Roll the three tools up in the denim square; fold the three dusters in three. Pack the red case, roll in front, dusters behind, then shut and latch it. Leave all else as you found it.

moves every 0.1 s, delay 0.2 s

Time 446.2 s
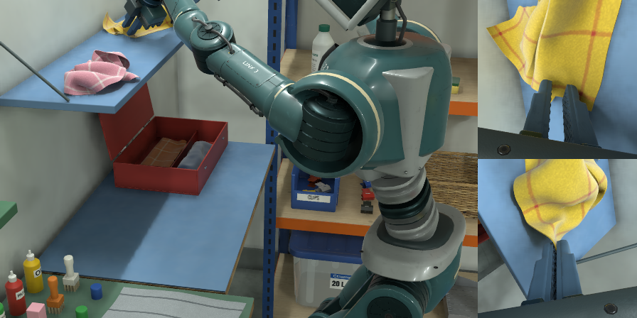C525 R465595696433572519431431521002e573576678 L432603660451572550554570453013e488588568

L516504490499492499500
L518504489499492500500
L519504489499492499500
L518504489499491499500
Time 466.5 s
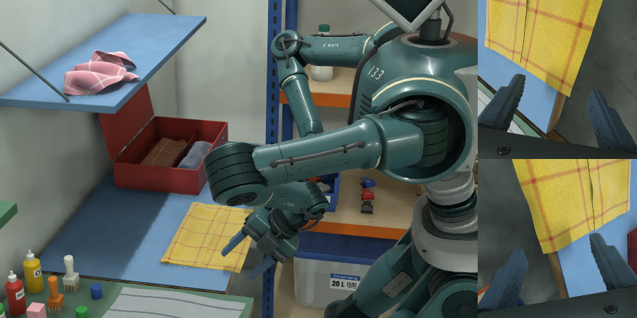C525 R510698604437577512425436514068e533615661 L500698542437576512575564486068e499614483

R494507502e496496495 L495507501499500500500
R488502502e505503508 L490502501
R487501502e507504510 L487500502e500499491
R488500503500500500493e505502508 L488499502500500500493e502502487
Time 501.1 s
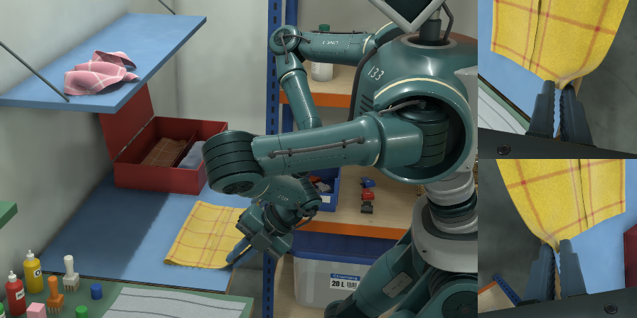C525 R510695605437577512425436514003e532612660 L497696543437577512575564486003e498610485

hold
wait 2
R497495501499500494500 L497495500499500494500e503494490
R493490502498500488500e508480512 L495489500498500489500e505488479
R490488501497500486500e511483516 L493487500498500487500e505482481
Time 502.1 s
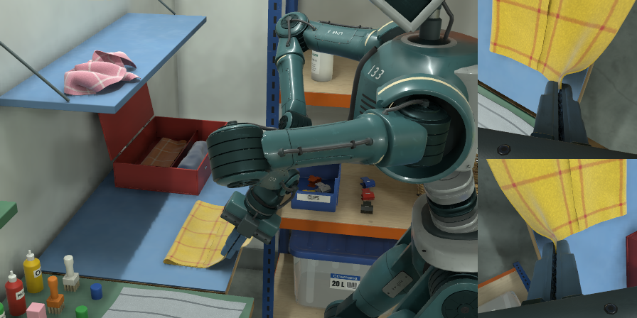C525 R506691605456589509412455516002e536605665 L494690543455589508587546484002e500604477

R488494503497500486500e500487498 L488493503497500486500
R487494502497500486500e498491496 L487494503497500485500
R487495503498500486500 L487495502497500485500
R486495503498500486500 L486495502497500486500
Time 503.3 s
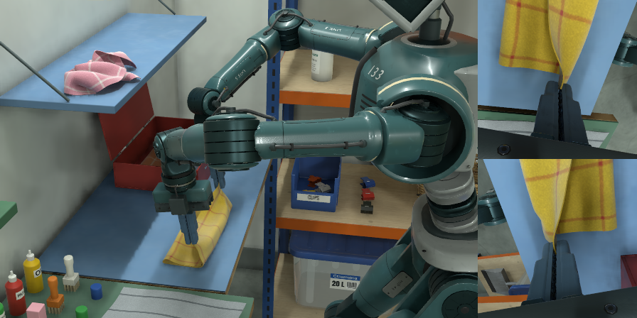C525 R488686609521598496404521518002e529603655 L476686546521598496596479482002e497603487

R486514503498500487500 L486514502497500487500
R487516502497500487500 L486516502497500487500
R488516502498500488500 L488516502497499489500
R492511502499500493500 L493510502498499493500
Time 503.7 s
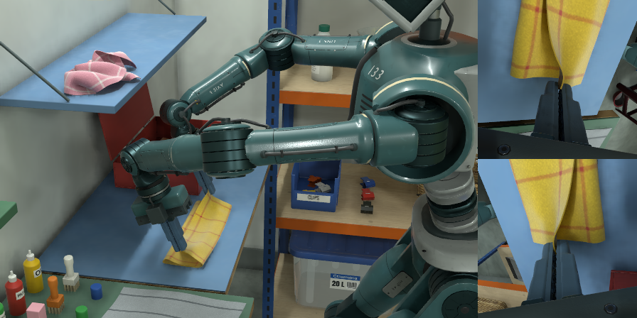C525 R482691610538592493409539517002e524611646 L471691547538592493591461483002e496611497

R497504501500500498500
hold
L500500499
hold
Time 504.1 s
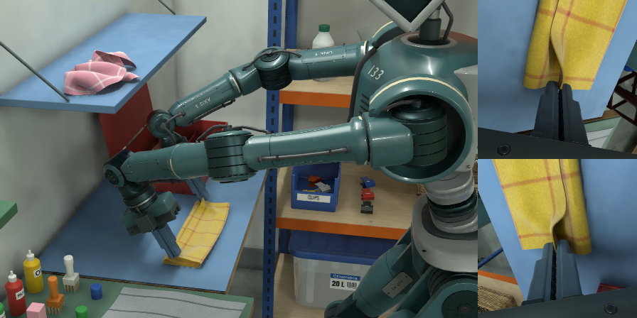C525 R480695610547588492413547516002e521619635 L468695548546588492587453484002e497619509

R498500501 L499500500
R497500501 L498500500
R497501500 L497501500
R497501500
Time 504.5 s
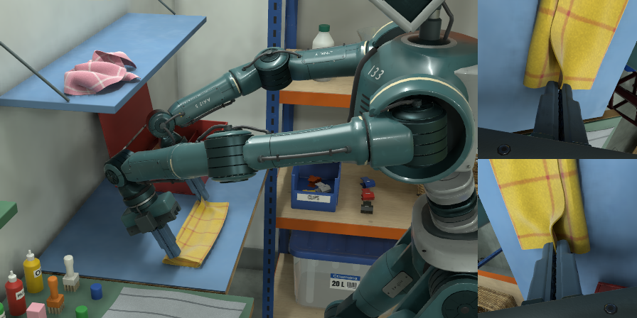C525 R479695611546588492413547516002e521619634 L468695548546588492587453485002e497618509

L499500501
hold
hold
hold
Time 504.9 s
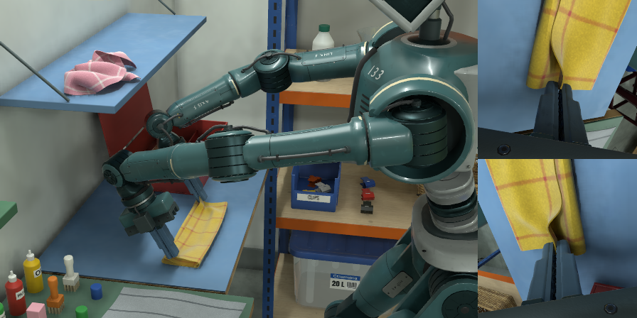C525 R478695611546588492413547516002e521620632 L467695548546588491587453485002e497619510

R500499501
R499499501
R499498500 L499499500
R499497499500500500521 L498497500500500500521
R496493500500500502500 L496492501501500502500
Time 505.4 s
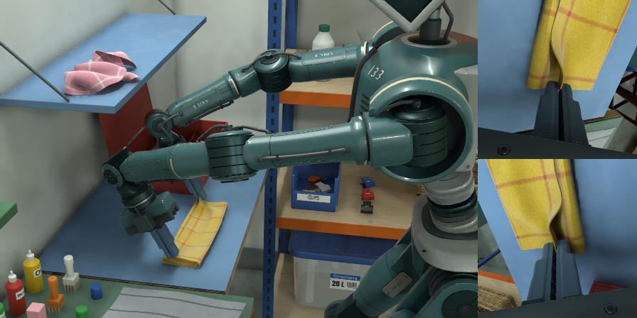C525 R478695611546588492413547516002e521620632 L467695548546588491587453485002e498619510

R492489501501500505519 L493488502501500504524
R490487501501500506500 L491487502501500504500
R491489500501500506504 L492489502501500505509
R493494498501500507500 L494494504501500507500
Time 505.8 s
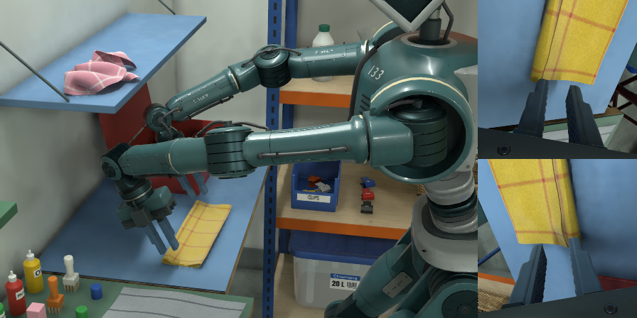C525 R476691611542590493411543516026e521617634 L465691548543590492589457484025e497617509

R495499496502500509503 L497499506502500510503
R496502493502500510500 L500502509502501511500
R496502491501500509500 L500501509502500510500
R497501494501500506500 L500501507502500506500
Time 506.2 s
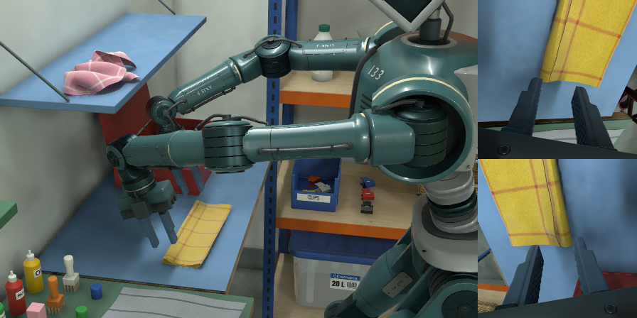C525 R473689609529596495406529517032e522612639 L463689551529595494594470483032e496611504

hold
R500500500
hold
R501501500499500500503 L501501500
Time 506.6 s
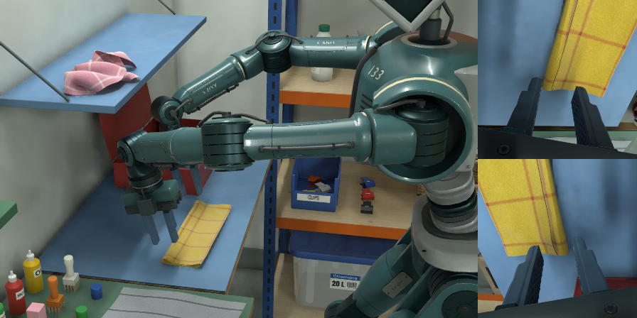C525 R472689608524597496405524517032e522610641 L463689553524597496595476482032e496610502

R502506500 L501506499
R503511499500500500504 L502511499
R503512499 L502513500
R503511499 L501512500
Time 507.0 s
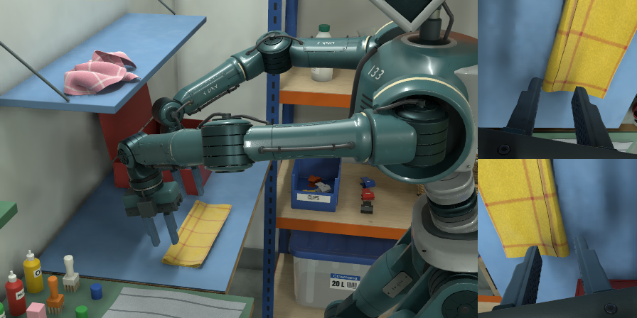C525 R473692608524597495405524517036e522612641 L463692553524597496595475482032e496611502

R502510500 L501510500
R500509500 L500509500
R500507500 L500508500
R500506500 L500506499
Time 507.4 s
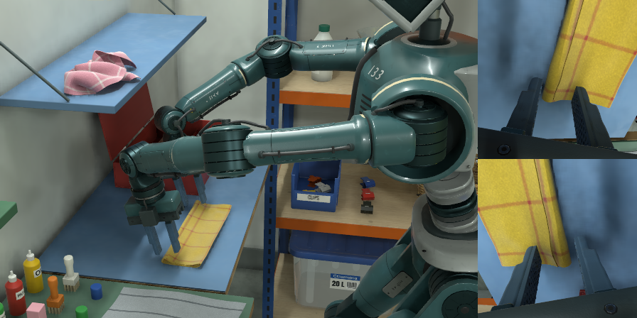C525 R474696607524597496405524517036e522614641 L464696553524597496595475482032e496614503

L500503499
R500501500
hold
hold
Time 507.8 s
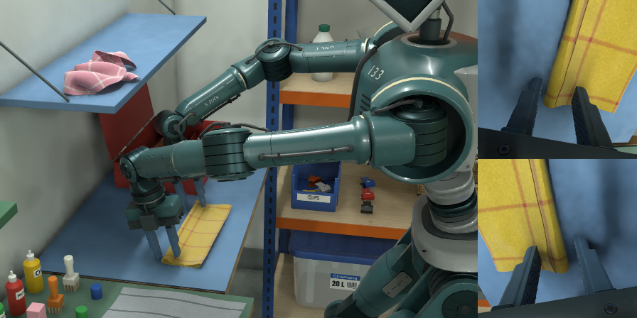C525 R473698607524597496405524517036e522615640 L464698552524597496595475482032e497615503

R501501500500500500493 L500501500500500501494
R501501500500500500485 L501501500500500501488
R502501500 L502501500
R502501500500500500493 L502501500500500500492
R501501500
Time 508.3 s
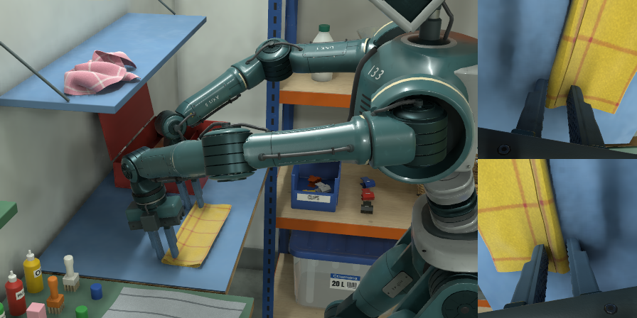C525 R474698607524597496405524517021e522615640 L464699552523597496596476482020e497615503

R501501500 L501501500
hold
L501500500
hold
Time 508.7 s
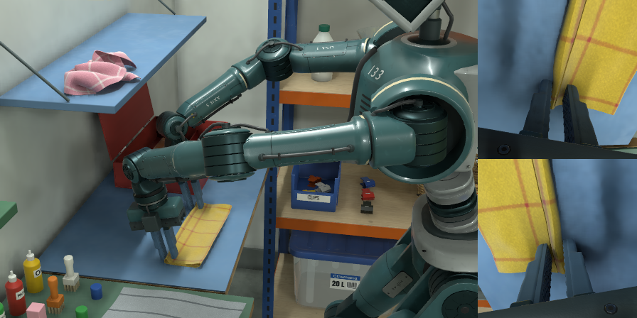C525 R474699607524597496405524517014e523615641 L465699552523597496596476482014e497615503

hold
R500500499500500500493 L500500500500500499493
R500500499500500500493 L500500500500500499493
R500500500500500500494 L500500500500500500495
hold
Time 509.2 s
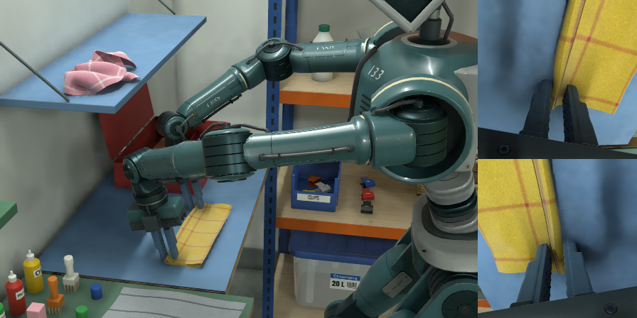C525 R475699607524597496405524517011e523615641 L465699552524597496595476482010e497615503

hold
hold
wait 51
R501495500501500503500e500491505 L501496500500500503500
R501490500501500506500e503482511 L501490500501500507500e498483488
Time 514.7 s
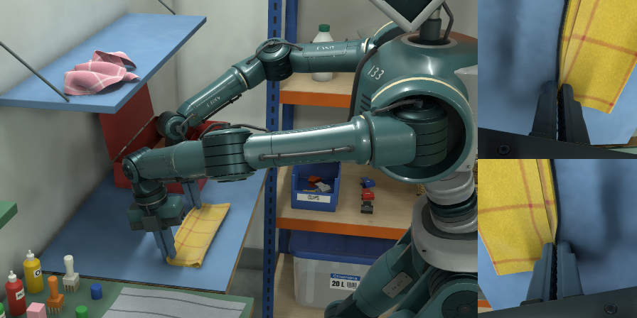C525 R475699607524597496405524517003e523615641 L465699552524597496595476482004e497615503

R502487500501500507500e504483514 L502487500502500508500
R502488500502500507500e505485513 L502487499502500507500
R501488500502500507500e505484512 L502488500501500507500
R501488500501500507500 L502488500501500507500
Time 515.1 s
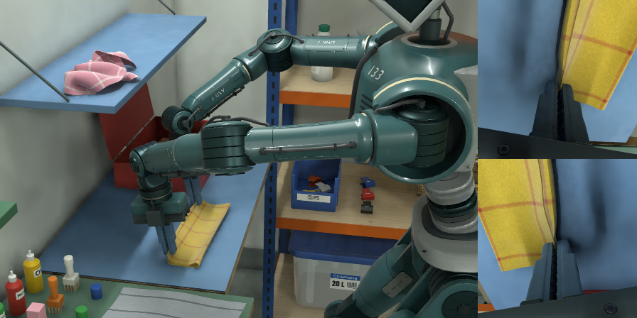C525 R475695607516599497403517518003e524610645 L465695552516599497597484482003e496610498

R501493500 L502493500501500504500
R501498500500500501500 L500498500
hold
hold
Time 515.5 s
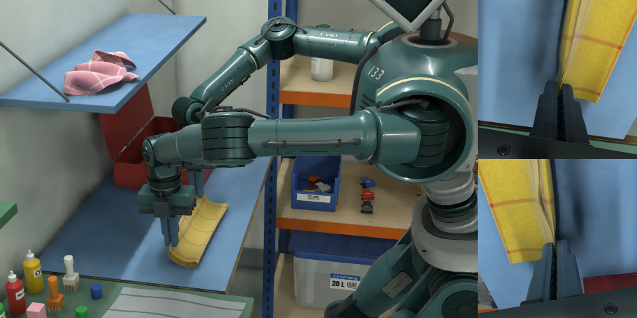C525 R476691607507600499402507518003e525604649 L466691552507600499598493482003e496604494

hold
hold
R501494500502500505500 L502493500502500505500
R503486499504500509500 L504485499504500509500
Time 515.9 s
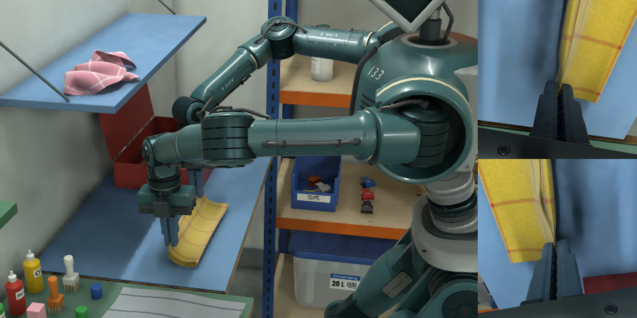C525 R476691607507600499402507518003e526604649 L466691552507600499598493482003e496604494

R504482499505501511500 L504482499505500510500
R503483500505501511500 L503483500505500510500
R502484501505500510500 L503484500505500511500
R502484500505500510500 L503483500505501511500
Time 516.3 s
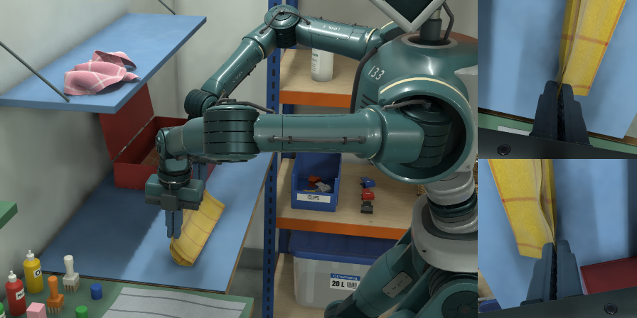C525 R477685607493600505402493519003e527598651 L467685552494600504598507482003e498599488

R502483500505500510500 L502483500505501510500
R501483501505501510500 L502483500505500510500
R500483501505501511500 L502483500505501511500
R500483501505501512500 L501483500505501511500e506489490
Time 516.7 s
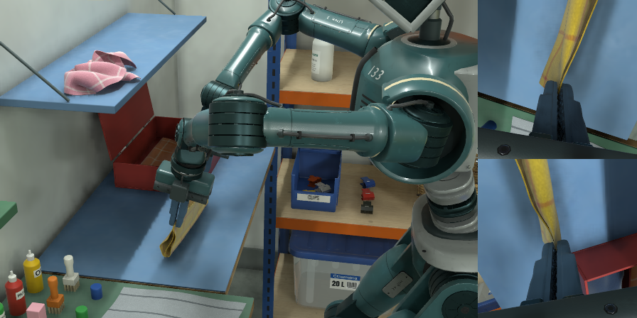C525 R477676607476596513405474518003e530588653 L468676552476596513595526483003e501592479

R500482501505501512500 L500482501505501512500
R500482501505501512500e503483494 L501482501505502512500
R500482501505501512500 L501482501505502512500
R500482501505502512500 L500482501505501512500
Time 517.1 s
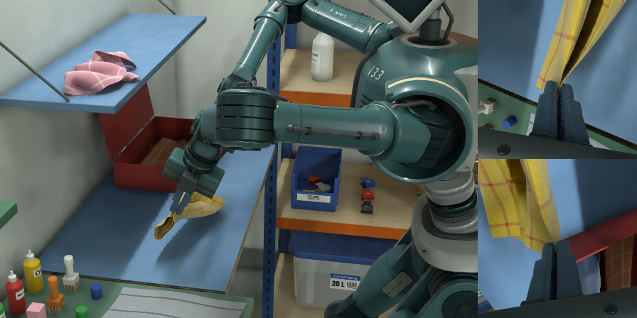C525 R477669607461590519411458517003e531583653 L469669552461590520589542483003e503589475

R499482502505502512500 L500482502505501512500
R499483502505501512500 L500483502505501512500
R499490501503501507500 L500489501503501508500
R499497500501500502500
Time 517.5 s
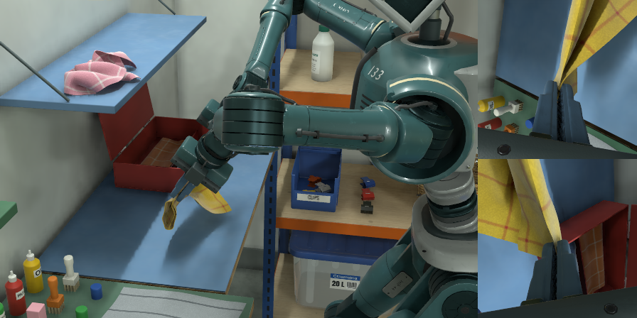C525 R477660608444578527422439515003e533576650 L469660553444578528578561486003e506588469

hold
hold
hold
hold
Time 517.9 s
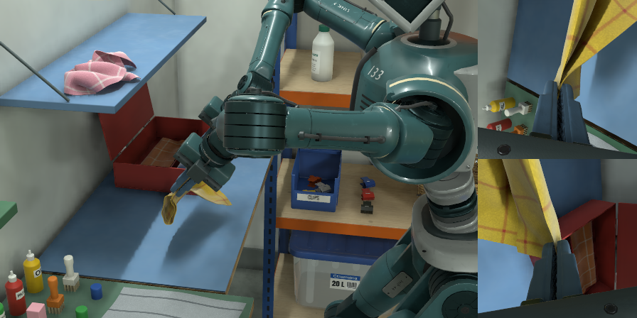C525 R477660608442577528423437514003e533576650 L469660553442576529576563486003e506588468

hold
L500501499
hold
hold
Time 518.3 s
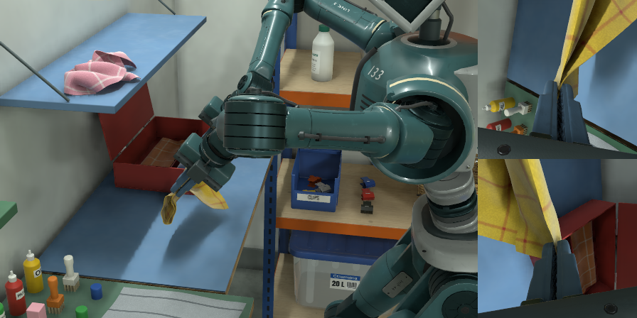C525 R477660608442577528423437514003e533576650 L469660553442576529576563486003e506588468

hold
hold
hold
hold
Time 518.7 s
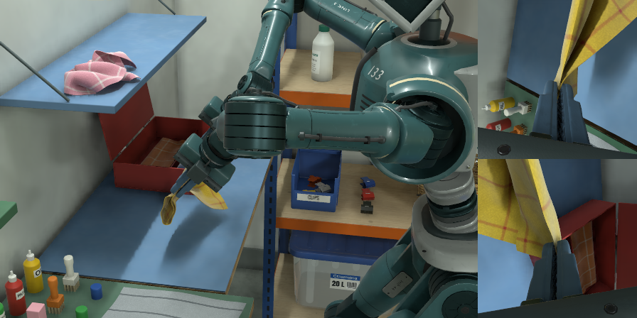C525 R477660608442577528423437514003e533576650 L469660553442576529576563486003e506588468

hold
hold
hold
hold
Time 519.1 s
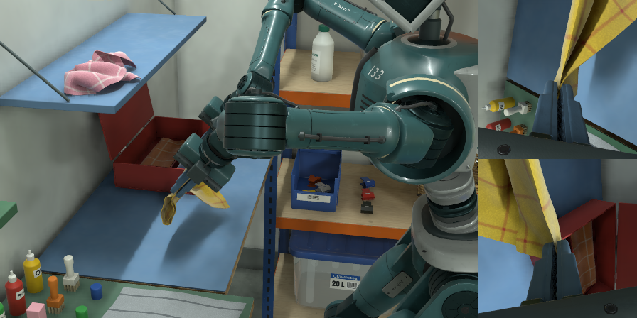C525 R477660608442577528423437514003e533576650 L469660553442576529576563486003e506588468

hold
hold
hold
hold
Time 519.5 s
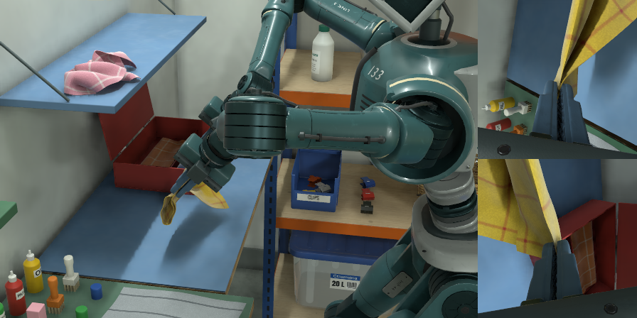C525 R477660608442577528423437514003e533576650 L469660553442576529576563486003e506588468

R501506500 L500506500499499500500
R501512500498499501500e498513506 L499511500498498500500e495502508
R500514500497498501500e498518510 L499514500498498500500e495503509
R500514500498498500500e499516510 L499513500498498501500
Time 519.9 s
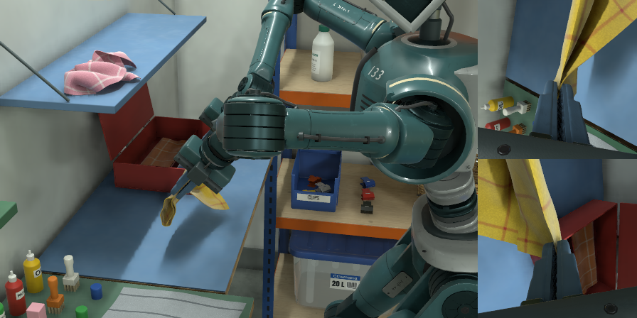C525 R477662608442577527424437514003e532578651 L469662553442577527577563486003e505589470

R500513499498498500500 L500513499498498501500
R500513499498498501500 L500513499498499500500
R500513500498498501500 L500513499497498500500
R500513500497498500500 L500513500497498501500
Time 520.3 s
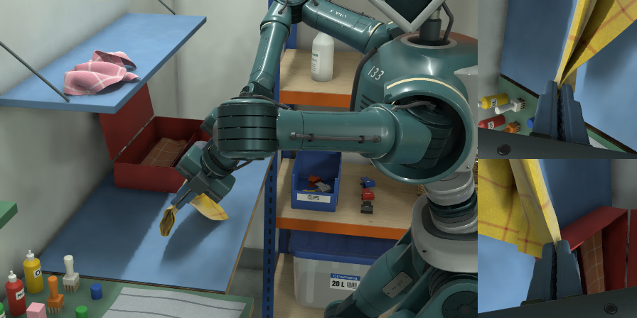C525 R477668608441577523424437514003e532584654 L468668552441577523577563486003e503592473

R500512500497498500500 L500513500498498501500
R501513500498498501500 L500512499498498500500
R501512499498499501500 L501512499498499500500
R501512499498499500500 L501512499498499501500
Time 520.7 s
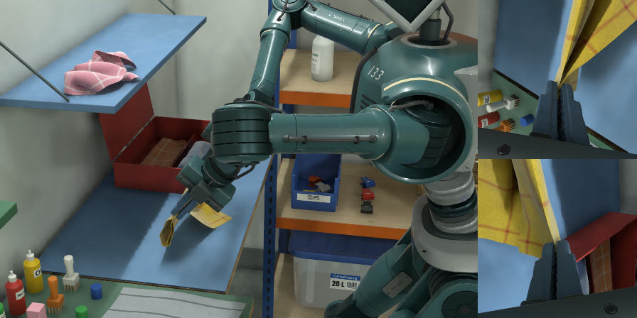C525 R477674608439577518424437514003e531588656 L468674552440578518577563486003e501595476

R502512499498498500500 L502512499498498501500e496504511
R502512499498498500500e502514508 L502512500498498501500e496504510
R502512500498498501500e504517511 L502512500498498500500
R502511500498498501500e503515507 L502511499498498500500
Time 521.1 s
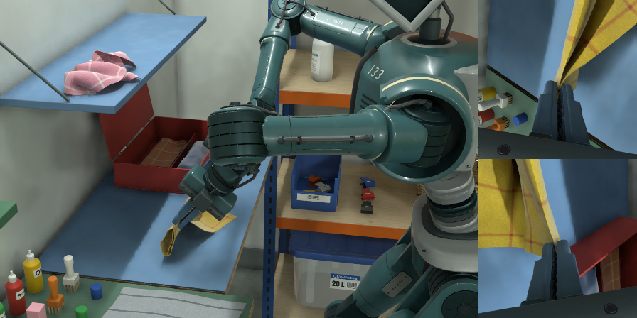C525 R478679607439578514423437514003e531593657 L469679552438577514576563486003e500598480

R502506499e502508505 L501506500
L501502500
R500500500
hold
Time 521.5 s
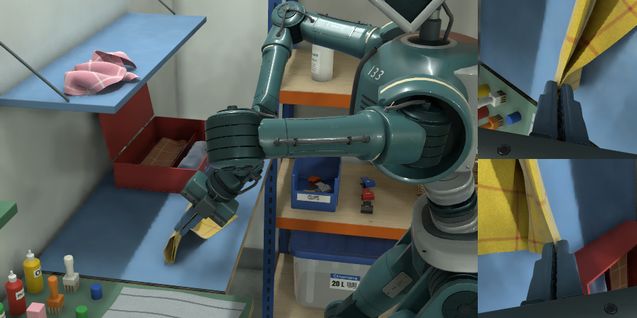C525 R479682607438578512424437514003e532597660 L470682552438578512576563486003e499600482

hold
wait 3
R506502499 L505502499
R513504498500500501500 L511504498500500501500
R515505497 L513505497
